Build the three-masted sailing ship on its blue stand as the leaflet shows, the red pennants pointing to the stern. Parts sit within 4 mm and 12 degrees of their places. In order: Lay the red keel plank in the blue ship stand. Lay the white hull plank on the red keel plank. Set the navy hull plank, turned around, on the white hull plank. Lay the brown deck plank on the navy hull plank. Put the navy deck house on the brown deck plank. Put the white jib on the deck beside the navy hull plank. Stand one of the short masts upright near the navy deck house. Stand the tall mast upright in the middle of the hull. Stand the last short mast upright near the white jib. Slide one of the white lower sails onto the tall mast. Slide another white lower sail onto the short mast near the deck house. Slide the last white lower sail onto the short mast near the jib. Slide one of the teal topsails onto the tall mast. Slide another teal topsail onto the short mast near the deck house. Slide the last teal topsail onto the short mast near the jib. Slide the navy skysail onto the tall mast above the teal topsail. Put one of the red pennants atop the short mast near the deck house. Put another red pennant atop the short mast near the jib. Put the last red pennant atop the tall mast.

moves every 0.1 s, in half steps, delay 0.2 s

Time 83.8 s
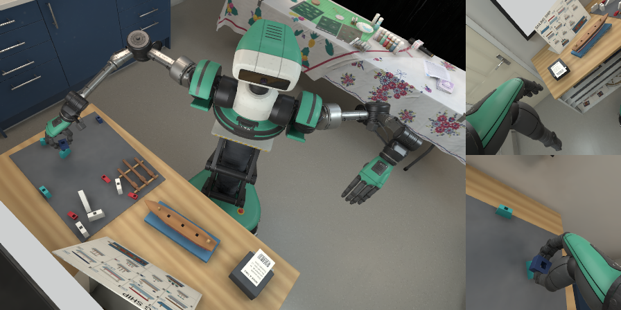C554 R369762426500600502415501447025t515527624i524566626m507567625r490543556l478541551e435688505 L637693371500600500569500572096t515512623i521394624m504394625r487393622l472396602e678687454

R604492442500492500500
R605492441500490498500
R605492441500490498500e490512483
R603492440500490498500
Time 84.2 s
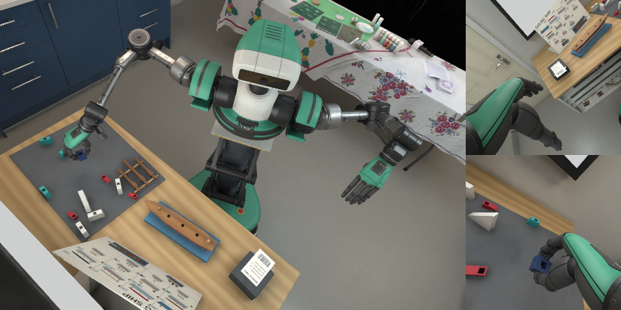C554 R391760414499600501418500442025t515527624i524566626m507567625r490543556l478541551e436686506 L637694370500600500569500572096t515512623i521394624m504394625r487393622l472396602e678687454

R603490440500490498500
R602490442500490498500
R604492442500492498500
R604492442500492500500
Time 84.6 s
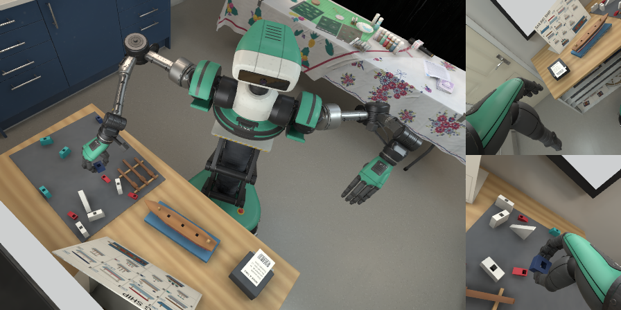C554 R412758401500600501422501437025t515527624i524566626m507567625r490543556l478541551e433689501 L637693370500600500569500572096t515512623i521394624m504394625r487393622l472396602e678687454

R602492442500490500500
R602492442500490498500
R603492440500490498500
R605492441500490500500
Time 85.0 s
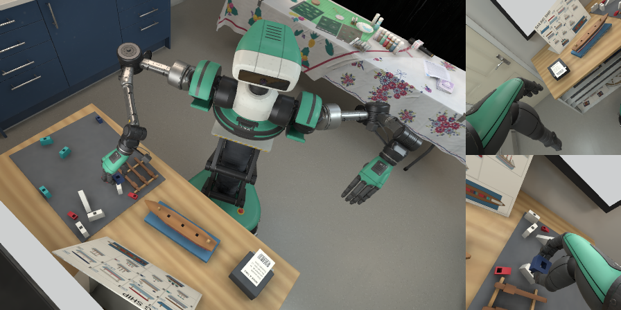C554 R435757388500600501427501432025t515527624i524566626m507567625r490543556l478541551e427694485 L637693371500600500569500572096t515512623i521394624m504394625r487393622l472396602e678687454

R604492442500490500500
R602490442500492500500e503524394
R602490442500492500500e512520388
R602490442500490500500e520518390
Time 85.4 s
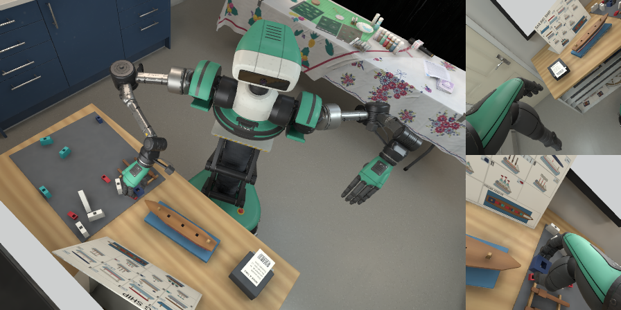C554 R456755376500600501432501427025t515527624i524566626m507567625r490543556l478541551e426700465 L637693370500600500569500572096t515512623i521394624m504394625r487393622l472396602e678687454

R604492442500490500500e528520391
R602490442498490500500e538516394
R602490442498492500500e547514396
R602492442500492498500e555512400
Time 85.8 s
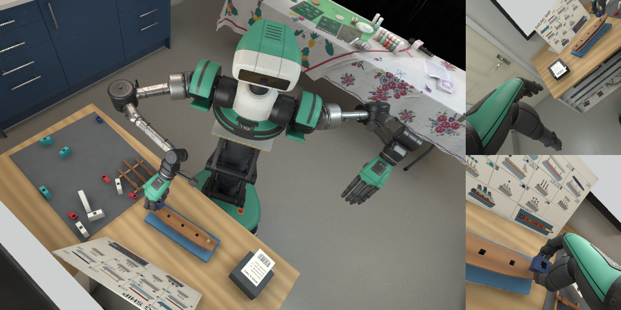C554 R477753363500600501437501423025t515527624i524566626m507567625r490543556l478541551e431704442 L637694370500600500569500572096t515512623i521394624m504394625r487393622l472396602e678687454

R605490441500490500500e564508402
R604492442498490500500e568506411
R602490442498490500500e575504419
R602492444498492500500e580500424
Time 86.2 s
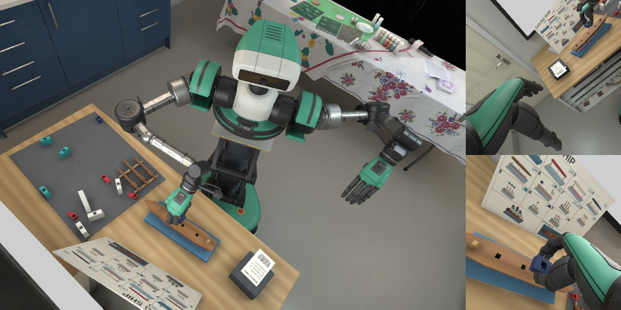C554 R499752351500600501442501419025t515527624i524566626m507567625r490543556l478541551e444706422 L637694370500600500569500572096t515512623i521394624m504394625r487393622l472396602e678687454

R597500445498492500500
R588512451498492500500
R559526467
R531532483499496498500
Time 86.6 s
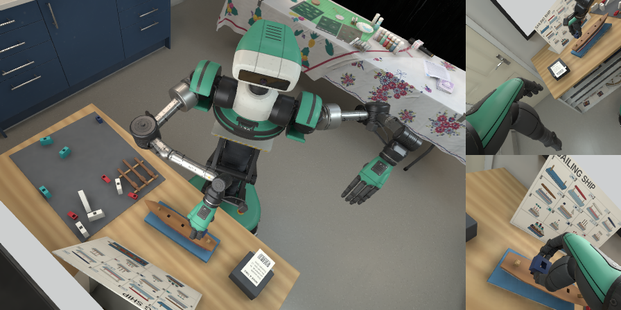C554 R516751341500600501446501416025t515527624i524566626m507567625r490543556l478541551e456706410 L637694370500600500569500572096t515512623i521394624m504394625r487393622l472396602e678687454

R507524496
hold
R498500501500500500500
hold
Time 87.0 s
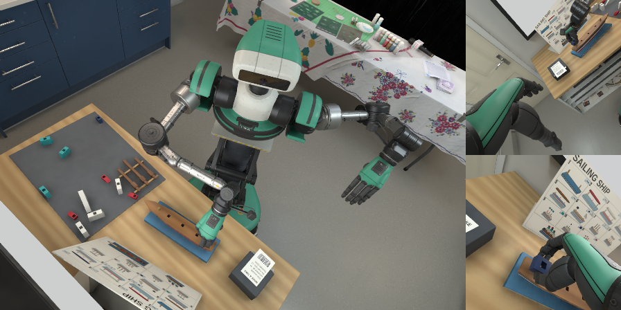C554 R523756338501600500448501415025t515527624i524566626m507567625r490543556l478541551e464709406 L637693370500600500569500572096t515512623i521394624m504394625r487393622l472396602e678687454

R500500500
R498502500
R496504499
R496508499
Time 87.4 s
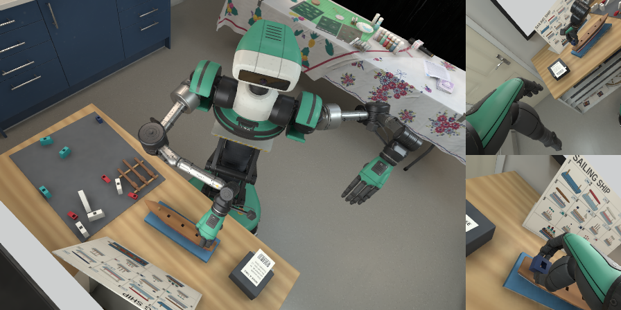C554 R523756338501600501448501415025t515527624i524566626m507567625r490543556l478541551e464709406 L637694370500600500569500572096t515512623i521394624m504394625r487393622l472396602e678687454

R498512500
R500518500
R500520500t503515496m499493497
R500514500
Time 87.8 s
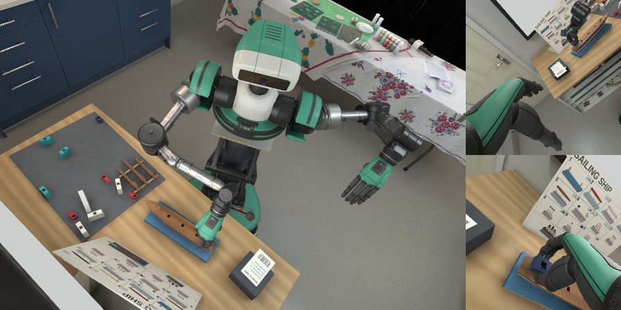C554 R522758337501600501448501415025t515527624i524566626m507567625r490543556l478541551e463709407 L637694370500600500569500572096t515512623i521394624m504394625r487393622l472396602e678687454

hold
hold
R500510502
R500518502
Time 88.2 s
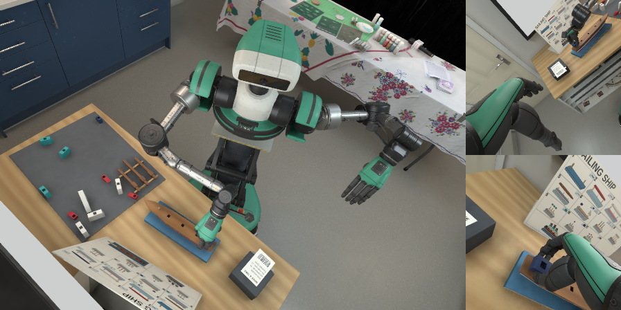C554 R522761337501600501448501415025t516526624i524567626m506566625r490543556l478541551e464711407 L637694370500600500569500572096t515512623i521394624m504394625r487393622l472396602e678687454

R500516502
R500506500
Rt501515496e500492498
hold
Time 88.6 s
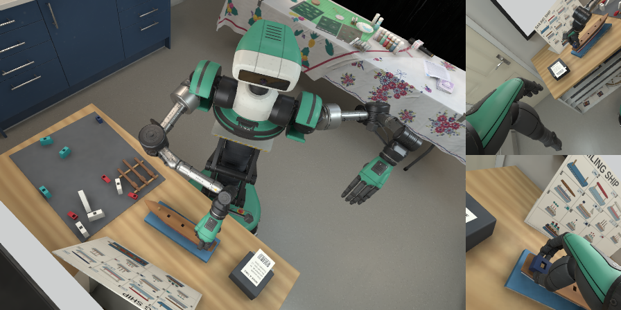C554 R522763338501600501448501415025t516526624i524567626m506566625r490543556l478541551e464712407 L637694370500600500569500572096t515512623i521394624m504394625r487393622l472396602e678687454

hold
Rt500511498i500494499m500496499
Rt500504500i500498500m500498500
Rt500499500i500501500m500501500
Rt500499500m500501500
Rt500498500i500502500m500502500
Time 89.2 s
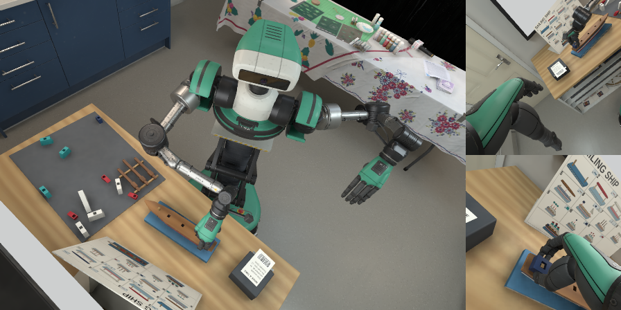C554 R522763338501600501448501415027t516525625i524567626m506567625r490543556l478541551e464711407 L637694371500600500569500572096t515512623i521394624m504394625r487393622l472396602e678687454

Rt500498500i500503500m500502500
Rt500495500i500506500m500505500r500499501l500499501
Rr500499502l500499504
Rt500498500r500498506l500499503
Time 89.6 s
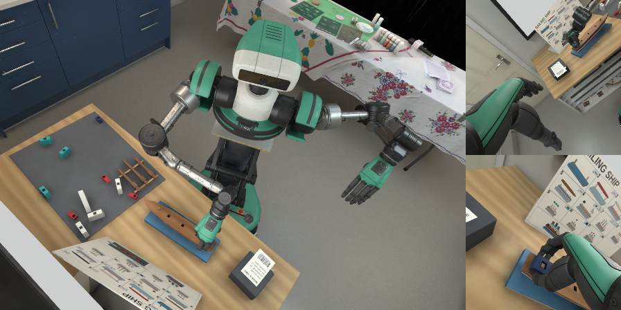C554 R522764338501600501448501415032t516523625i524570626m506569625r490543556l478541551e464711407 L637694370500600500569500572096t515512623i521394624m504394625r487393622l472396602e678687454

Rr500499504l501499506
R500496500t499500500m500501500r500497504l501499504
R500480500r500498503l501499504
R500462500r500499503
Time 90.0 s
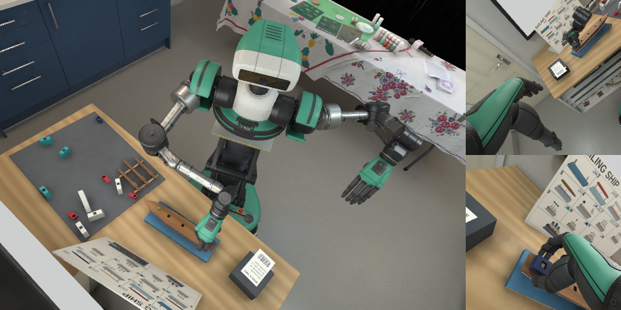C554 R522764338501600501448501415039t516520625i524574626m506573625r490541561l478540557e464711407 L637694370500600500569500572096t515512623i521394624m504394625r487393622l472396602e678687454

R500456500
R500462502r500500502
R500478502r500501502
R500490500
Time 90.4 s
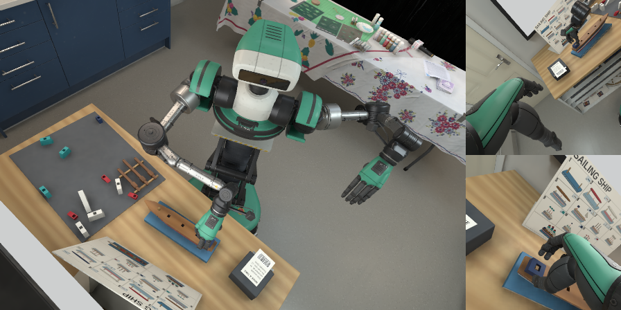C554 R522756338501600501448501415039t515520625i524574626m506574625r490539565l479539559e463708407 L637694370500600500569500572096t515512623i521394624m504394625r487393622l472396602e678687454

hold
hold
R480488508500502500500t500504500i500496500m500497500
R456480514500506500500t500506500i500494500m500495500
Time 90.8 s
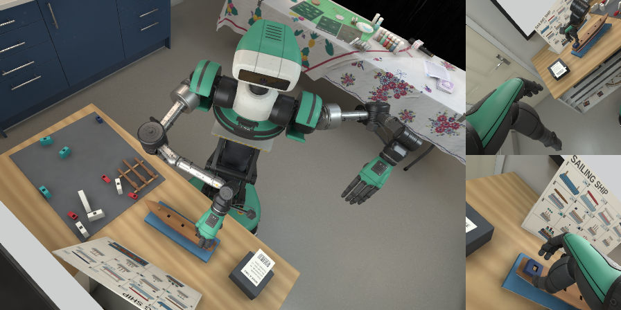C554 R522755337501600501448501415039t515520625i524574626m506574625r490540566l479539559e463708406 L637694370500600500569500572096t515512623i521394624m504394625r487393622l472396602e678687454

R425480523500510500500m500495500e445488534
R403492528500512500500t500504499i500497499m500499500e431490547
R390498531500512502500t500501500i500499500m500498500e426494561
R387504533502512500500m500499500e429496567
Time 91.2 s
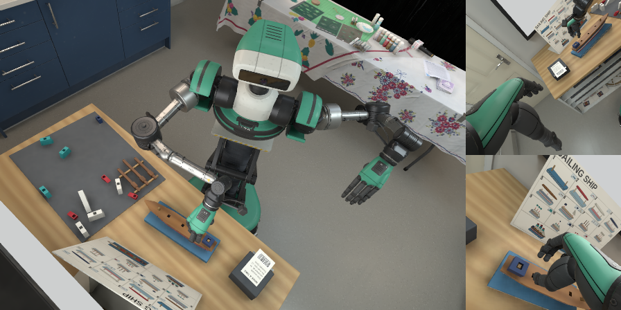C554 R511752341501600500444501417029t515525625i524569626m506569625r490540566l479539559e457707410 L637694370500600500569500572096t515512623i521394624m504394625r487393622l472396602e678687454

R387502535500512500500e433494573
R387504535500512500500e439494574
R387502533500512502500e445492577
R387502533502512500500e453490577
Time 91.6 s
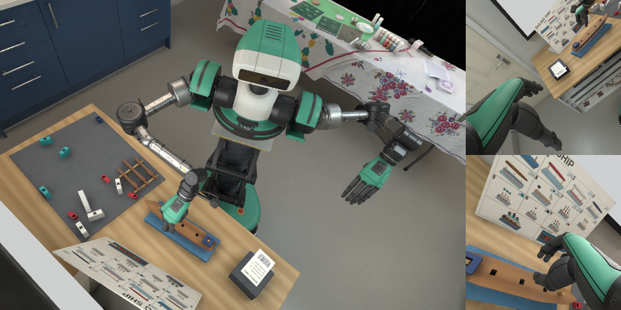C554 R488752348501600500437500422028t515526625i524568626m506568625r490540566l479539559e442705424 L637694370500600500569500572096t515512623i521394624m504394625r487393622l472396602e678687454

R387502533502512500500e459490579
R387504533500512500500e465488578
R387504533500512502500
R387502533500512500500
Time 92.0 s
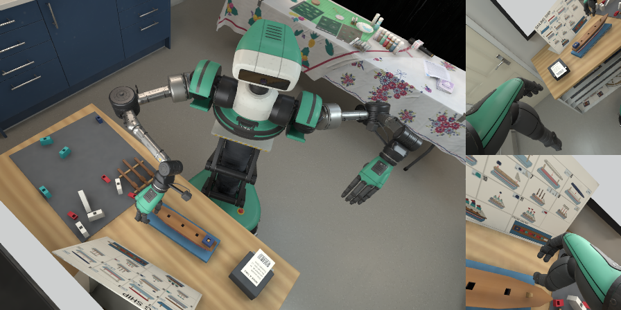C554 R465753355500600501431501428028t515526625i524568626m506568625r490540566l479539559e432704440 L637693370500600500569500572096t515512623i521394624m504394625r487393622l472396602e678687454

R387502533500512500500
R387502533500512500500
R387502535500512502500
R387502535500512502500
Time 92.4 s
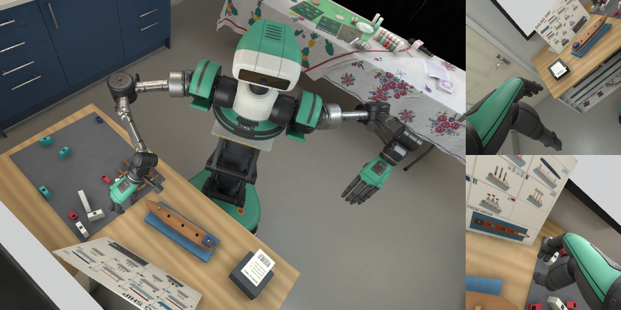C554 R442754362500600500425501434028t515526625i524568626m506568625r490540566l479539559e427701455 L637694370500600500569500572096t515512623i521394624m504394625r487393622l472396602e678687454

R387504533500514500500
R388504531500514500500
R392508532500512502500
R400514530498510501500
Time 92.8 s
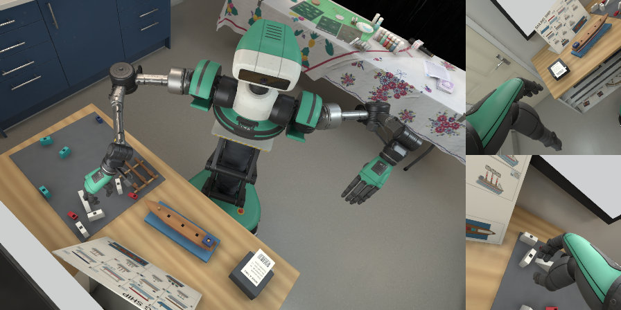C554 R416755370500600501418501442028t515526625i524568626m506568625r490540566l479539559e426698469 L637693371500600500569500572096t515512623i521394624m504394625r487393622l472396602e678687455

R429524522498508501500
R458528513500506500500
R485520505
hold
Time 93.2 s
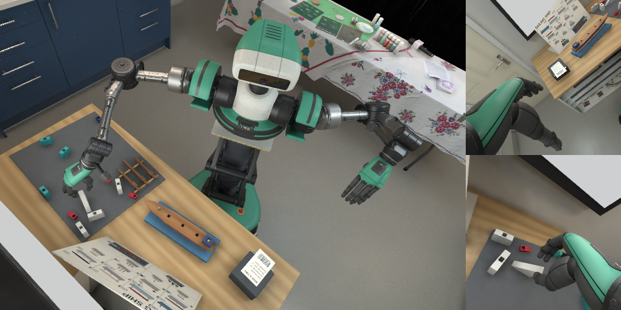C554 R401758374500600500415500447028t515526625i524568626m506568625r490540566l479539559e426698473 L637693371500600500569500572096t515512623i521394624m504394625r487393622l472396602e678687454

hold
R500498500
R500502500
R497514497
R497528497501502502500
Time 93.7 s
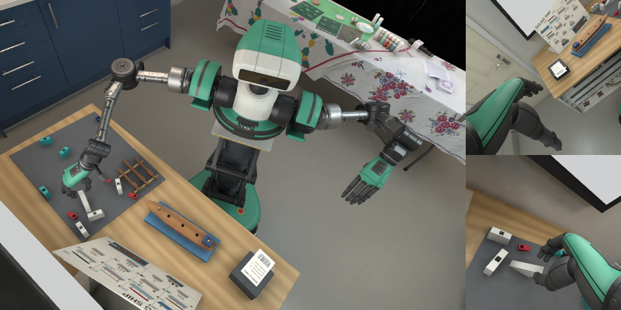C554 R400760375500600500415500447028t515526625i524568626m506568625r490540566l479539560e426698473 L637694370500600500569500572096t515512623i521394624m504394625r487393622l472396602e678687454

R496536499
R498538500
R500538500
R500536500
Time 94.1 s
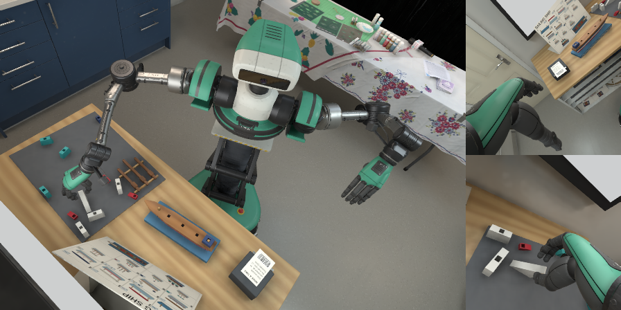C554 R399766374499600501414500448028t515526625i524568626m506568625r490540566l479539560e426700471 L637694370500600500569500572096t515512623i521394624m504394625r487393622l472396602e678687454

R500534500
R500530500
R502518500
hold
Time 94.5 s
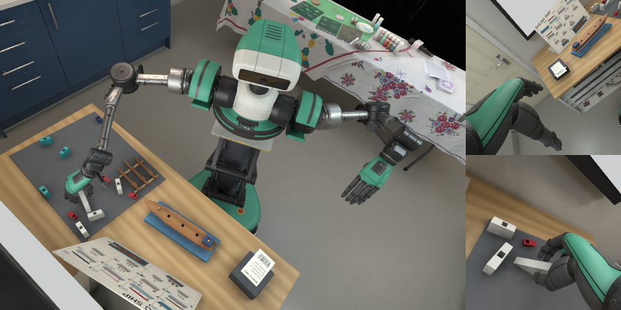C554 R399773374499600501415499448028t515526625i524568626m506568625r490540566l479539560e426702469 L637693371500600500569500572096t515512623i521394624m504394625r487393622l472396602e678687454

R500500500
hold
Rt500504500i500496500m500497500
Rt500506500i500494500m500495500
Rt500506499i500493499m500495500
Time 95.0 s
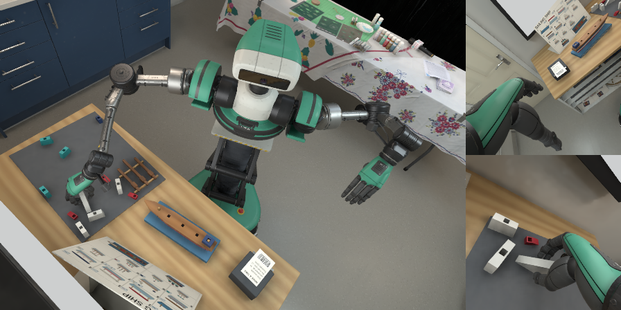C554 R399775374499600501415499448028t515526625i524568626m506568625r490540566l479539559e426702469 L637693371500600500569500572096t515512623i521394624m504394625r487393622l472396602e678687454

Rt500506499i500493499m500495500
Rt500505500i500494500m500495500
Rt500499500i499500500m500495500
Rt501503499i499499499m500499499
